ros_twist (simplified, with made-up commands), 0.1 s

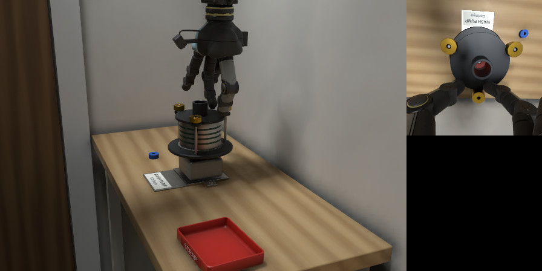R 661 -81 174, 1 4 -100, 26 96 4, 33, tips 0 -29 176, 30 123 159, 0 27 178, -30 123 159. Camera 51 -839 409, 57 76 -31, 80 -60 0

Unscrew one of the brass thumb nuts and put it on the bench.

twist: {linear: {x: 0.097, y: -0.019, z: -0.019}, angular: {x: 0.00, y: 0.00, z: 0.00}}
gripper: {position: 0.032}
thumb: {thumb_x: 0.000, thumb_y: 0.016, thumb_z: -0.003}
index: {index_x: 0.000, index_y: -0.011, index_z: 0.011}
middle: {middle_x: 0.000, middle_y: -0.015, middle_z: 0.006}
ring: {ring_x: 0.000, ring_y: -0.011, ring_z: 0.011}
